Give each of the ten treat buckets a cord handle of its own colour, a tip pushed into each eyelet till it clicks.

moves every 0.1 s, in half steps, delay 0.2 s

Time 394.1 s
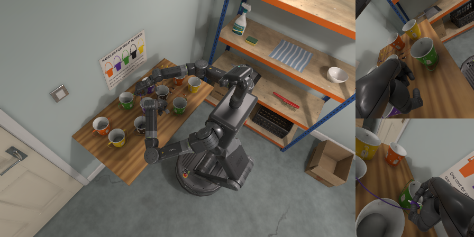C559 R453801477483598496404482478000t518536606i519554608m506545562r490543556l478542551e560753503 L496804445505600498455500411012t517472606i517434608m507457574r490460566l479461560e487783355

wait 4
L500496494
L496496486
L492492474
L487490464
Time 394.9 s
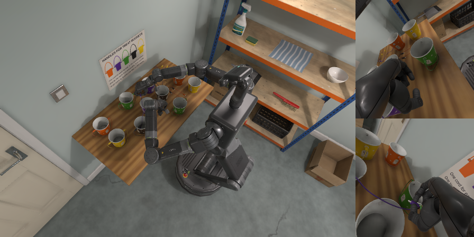C559 R453802477483598496404482478000t518536606i519554608m506545562r490543556l478542551e560753503 L496804445505600498455500411012t517472606i517434608m507457574r490460566l479461560e487783355

R504494496 L483488452
R506490494 L479486442
R506484490500502502500 L473486430
R508480486 L467484423
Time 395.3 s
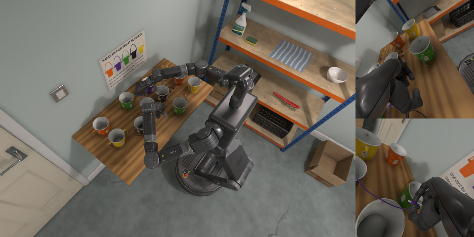C559 R453801477483598496404482478000t518536606i519554608m506545562r490543556l478542551e560752503 L493802437505600498455500411012t517472606i517434608m507457574r490460566l479461560e488781348

R508472480500504504500 L461486413
R510466474500506504500 L456484407
R509460468500506504500 L452486405
R511458464498506504500 L452488407
